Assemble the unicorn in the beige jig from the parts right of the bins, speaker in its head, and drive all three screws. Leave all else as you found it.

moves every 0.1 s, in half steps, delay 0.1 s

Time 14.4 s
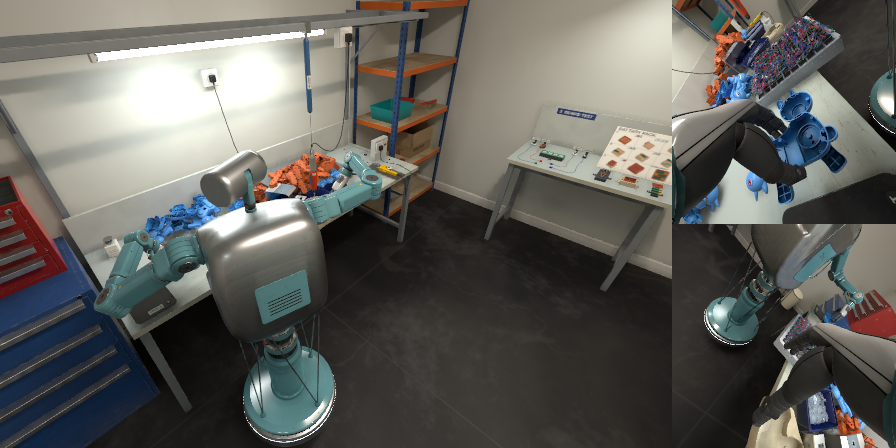C536 R498723603495600509431503427096t515488623i521606624m504606625e533675552 L315749511495600493445492417057t515489624i521417625m504418625e311712427

L555458511502470500500
L559474514502468498500
L555482513502470498500
L541490510502478500500
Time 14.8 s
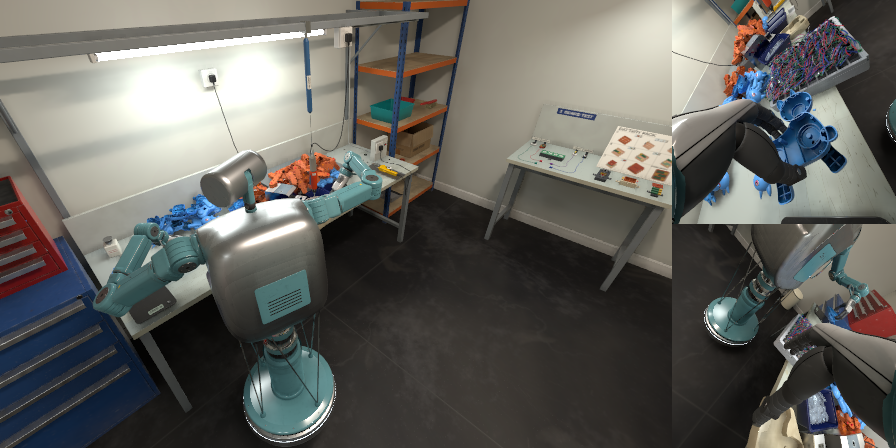C536 R498723603495600509431503427096t515488623i521606624m504606625e533675552 L327740513496600494464493407057t515489624i521418625m504418625e310712427

L526494506502486500500
L512496503
L504498500500498498500
hold
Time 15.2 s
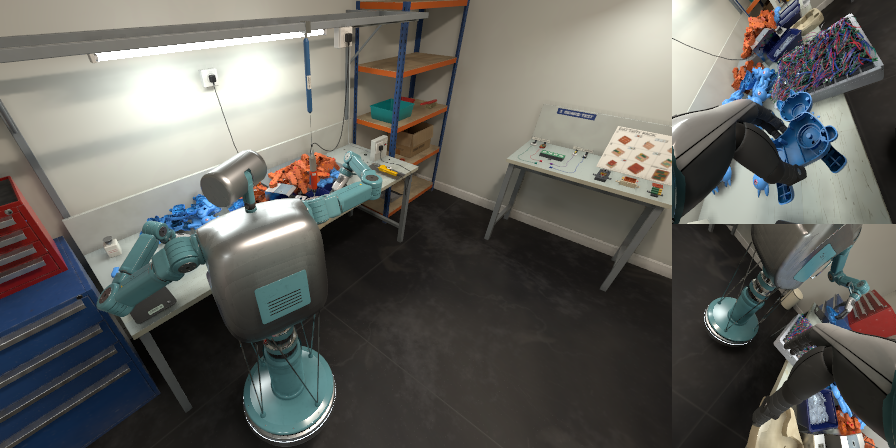C536 R498723603495600509431503427096t515488623i521606624m504606625e533675552 L331739515496600494472494404057t515489624i521418625m504418625e311714429

hold
hold
B500500502
B500501507
B500502515
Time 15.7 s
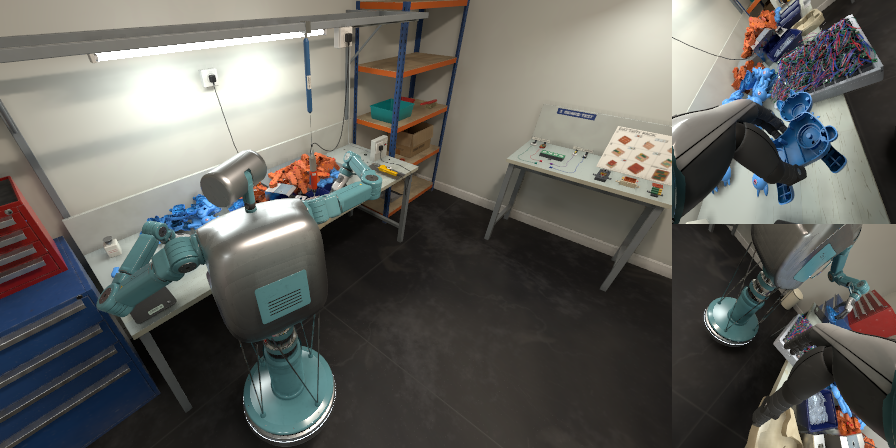C536 R497724603495599508432503427096t515488623i521606624m504606625e532675553 L331739514497600494473494404057t515489624i521418625m504418625e311714428

B500502523
B500503531
B500504539
B500505546
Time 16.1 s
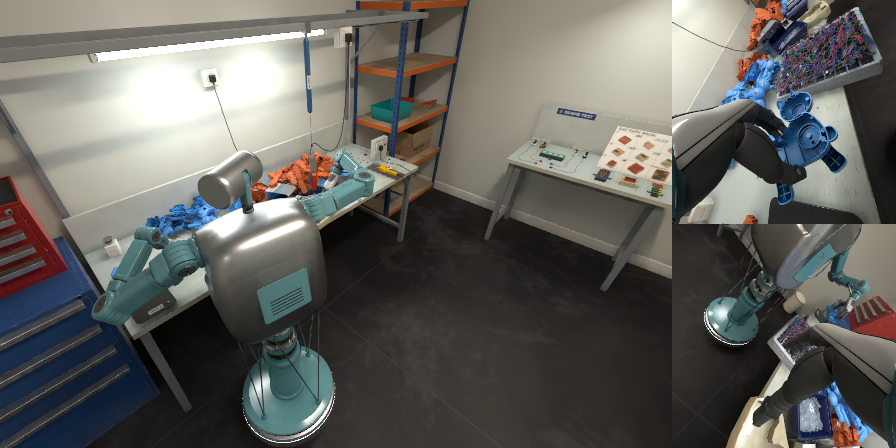C536 R482724608494600508439503421096t515488623i521606624m504606625e522675561 L325739503498600494482494402057t515489624i521418625m504418625e313714416

B499505552
B499506558
L500500500 B500506563
B500507568
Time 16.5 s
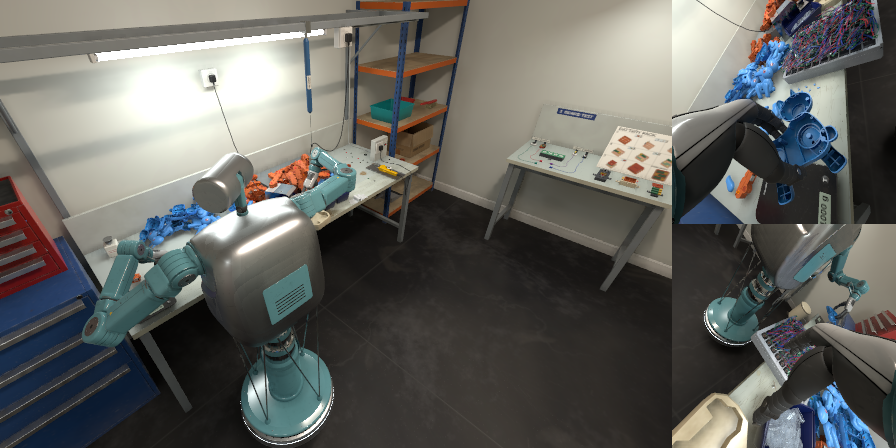C536 R453723612493600507454503411096t515488623i521606624m504606625e500675573 L316739481499600494500494400057t515489624i521418625m504418625e320714394

B499508572
B499508576
B499508578
B499508580
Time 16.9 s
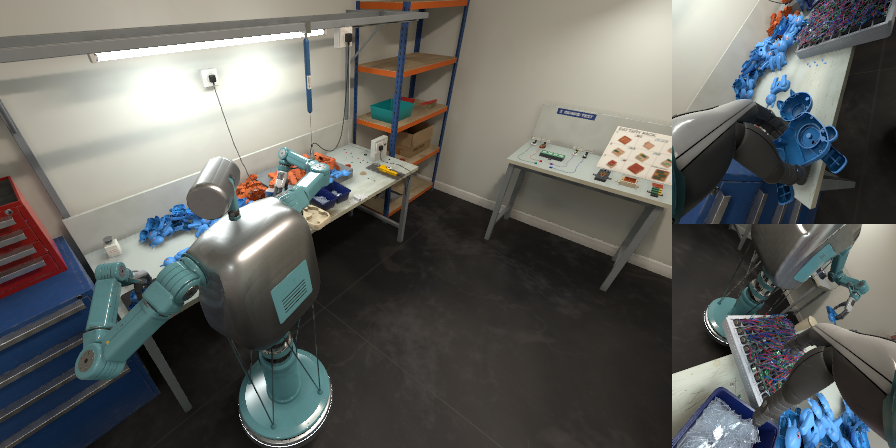C536 R414723610491600505476503403096t515488623i521606624m504606625e468676583 L311739451500600494523494403057t515489624i521418625m504418625e335714367

B499508581
B500508582
B500508581
B499508579
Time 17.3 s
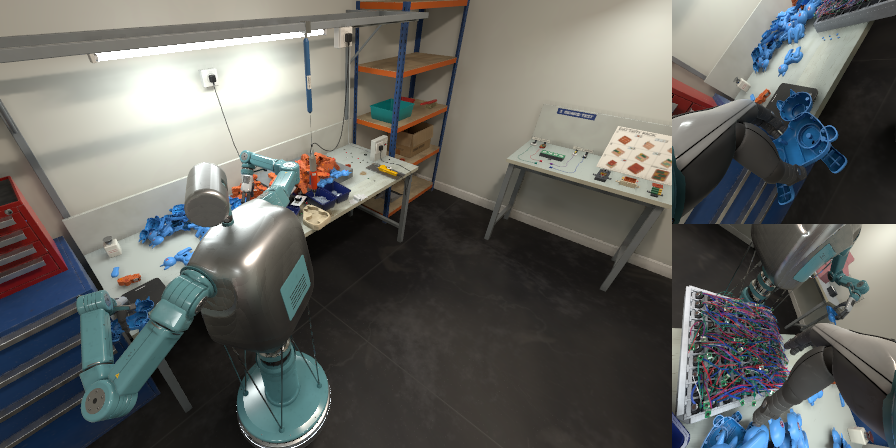C536 R373723597491600502501503400096t515488623i521606624m504606625e433676585 L313739418502600494546494411057t515489624i521418625m504418625e357714342

B499508577
B499508575
B499507571
B500506566
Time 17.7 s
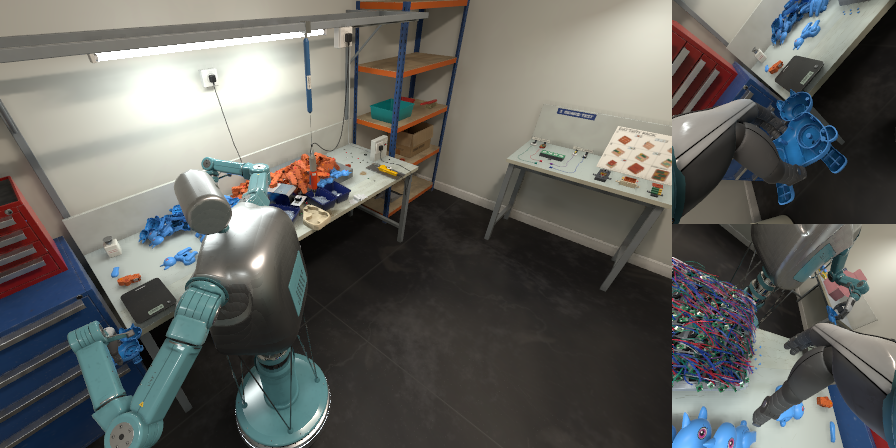C536 R339723577490600500524503403096t515488623i521606624m504606625e400676579 L322739389503600495565494424057t515489624i521418625m504418625e383714325

B500506561
B500506556
B500505550
B500504543
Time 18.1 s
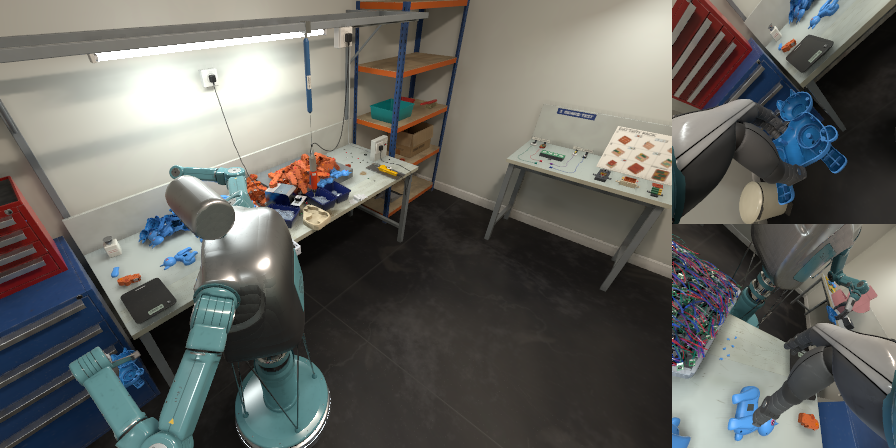C536 R319723559490600499539503408096t515488623i521606624m504606625e382676572 L332739371504600495576494436057t515489624i521418625m504418625e400714318

B499504536
B499503528
B500502521
B500501513
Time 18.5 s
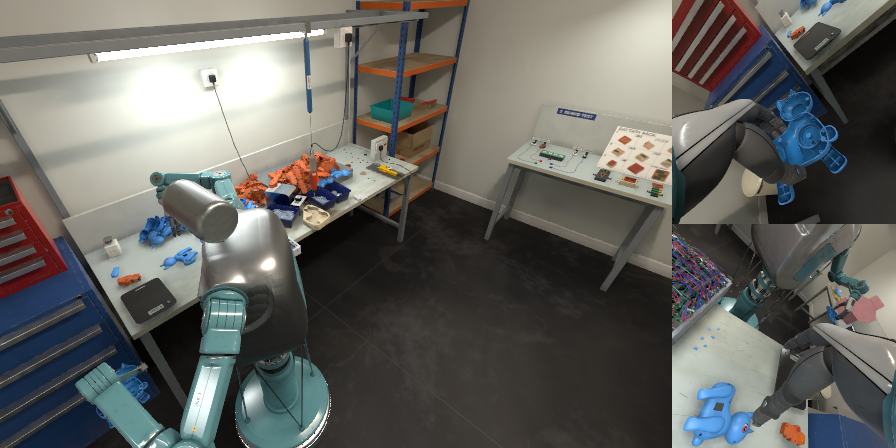C536 R308723545490600498549503413096t515488623i521606624m504606625e366675563 L341739359504600496583494444057t515489624i521418625m504418625e416714314

B501501505
B508501500
B520503499
B534505500
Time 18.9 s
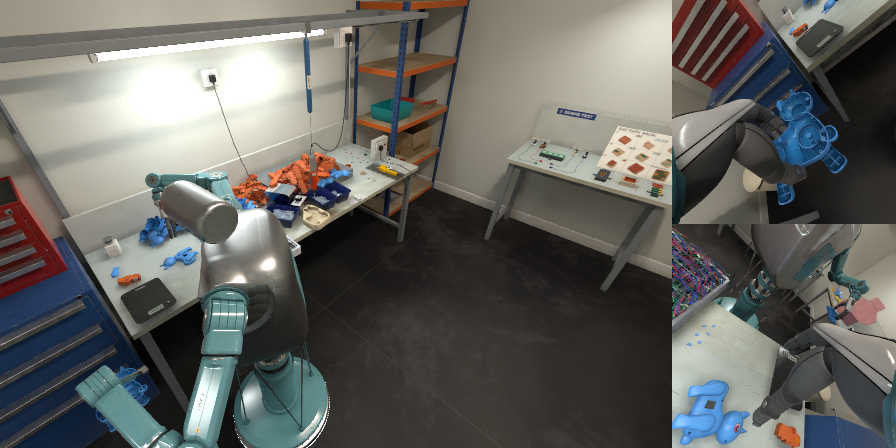C536 R304723543490599497549503413096t515488623i521606624m504606625e362675561 L339738357504600495583494445057t515489624i521418625m504418625e414714312

B546507501
B554508500
B558509500
B557509500
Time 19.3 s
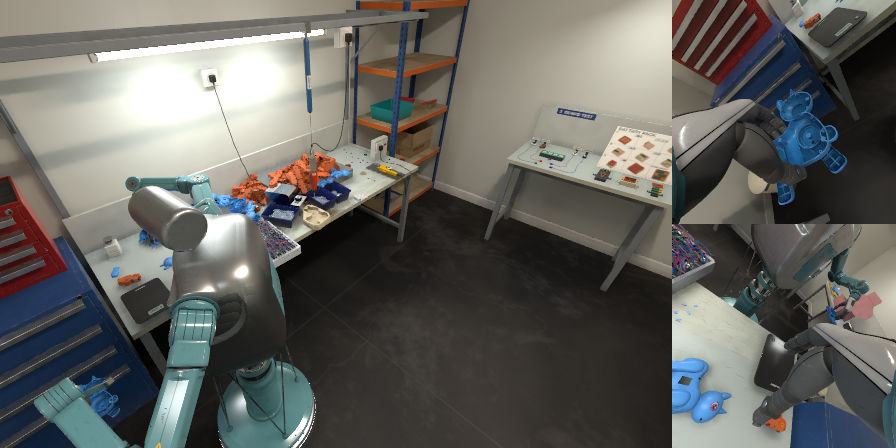C536 R282723534490599498549503413096t515488623i521606624m504606625e340675552 L317739348505600495583494445057t515489624i521418625m504418625e393714303

B553508500
B545506500
B534505500
B521503500
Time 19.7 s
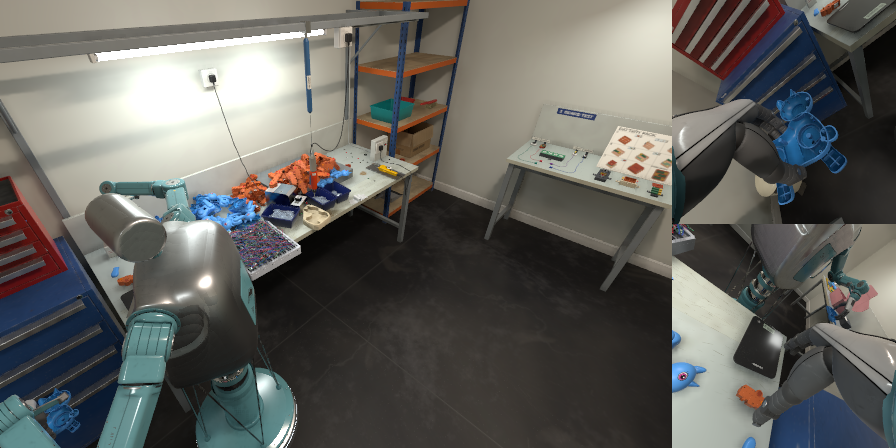C536 R264724526491600498549503413096t515488623i521606624m504606625e324675545 L299739340505600496583493445057t515489624i521418625m504418625e377714297

hold
hold
hold
hold
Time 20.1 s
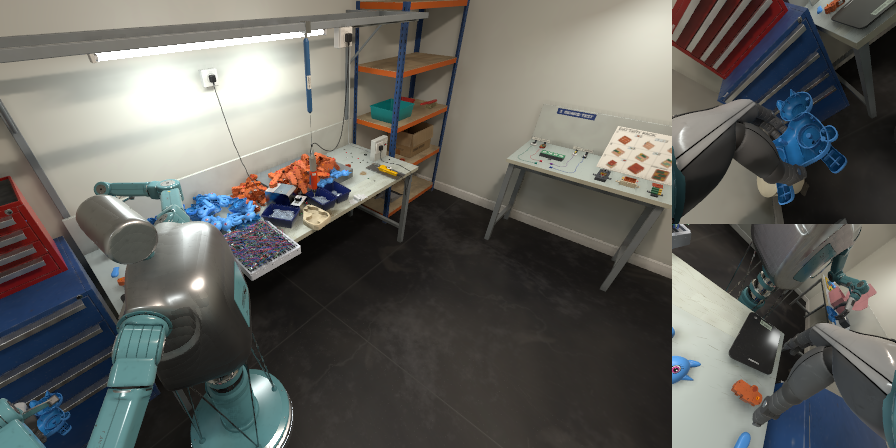C536 R261723525490599498549503413096t515488623i521606624m504606625e319675543 L296738339505600495583494445057t515489624i521418625m504418625e372714295

hold
hold
hold
R497528494t500503501i500497501m500497500
